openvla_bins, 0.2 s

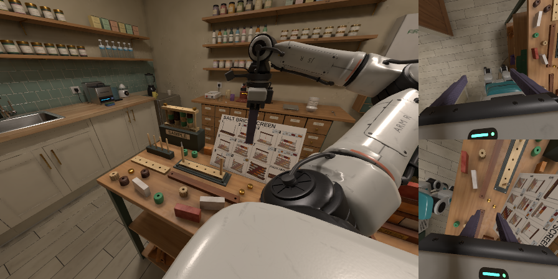R 143 -12 492, 0 88 48, 26 -47 85, 47. L -299 45 -13, 0 88 48, 46 -43 78, 128. Base. Head -63 29. Camera 524, 0 -88 -48

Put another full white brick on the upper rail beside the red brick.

128 128 128 128 128 128 93 128 128 128 128 128 128 255 139 128 128 128 128
